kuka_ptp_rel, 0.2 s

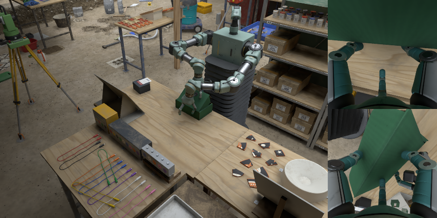R joints 93 11 -98 98 120 -98 117, 461 16 925, 3 0 -100, 100 0 3, 97, tips 0 -57 146, 48 28 146, -48 28 146. L joints 72 12 -76 66 105 -97 20, 597 17 845, 4 -21 -98, -49 85 -20, 96, tips 0 56 147, 48 -29 147, -48 -28 147. Torso joints 362. Base. Camera 1774 1049 2030, -55 -59 -60, -71 70 -4

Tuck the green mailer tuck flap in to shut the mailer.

R: PTP_REL {A1 -0.89, A2 0.20, A3 -0.53, A4 1.23, A5 -4.28, A6 0.94, A7 1.24}
R: GRIP(93.1)
L: PTP_REL {A1 0.00, A2 -0.04, A3 0.01, A4 -0.10, A5 0.01, A6 0.00, A7 -0.06}
L: GRIP(96.2)
